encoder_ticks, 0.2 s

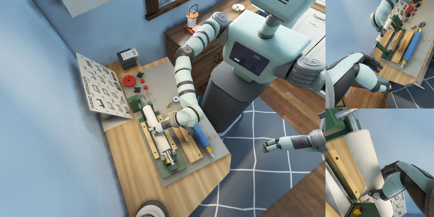R joints 105 18 -84 52 81 -112 100, 681 -70 194, 7 -51 -86, 95 -23 22, 37, tips 13 16 105, 18 66 105, 4 65 106. L joints 109 105 -79 113 139 -74 13, 451 313 315, 0 0 -100, -76 65 0, 41, tips 13 -12 105, 18 -66 106, 3 -65 105. Torso joints 212. Base. Camera 798 158 875, -27 -37 -89, -73 68 -6
3242,2254,1091,2642,2972,777,3188,37,13,16,105,18,66,105,4,65,106,3287,3248,1147,3339,3633,1203,2192,41,13,-12,105,18,-66,106,3,-65,105,212,0,0,2048

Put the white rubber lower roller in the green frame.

3223,2246,1084,2641,2955,790,3198,22,15,50,92,17,45,100,4,52,102,3287,3249,1147,3340,3632,1203,2192,41,13,-12,105,18,-66,106,3,-65,105,213,0,0,2048
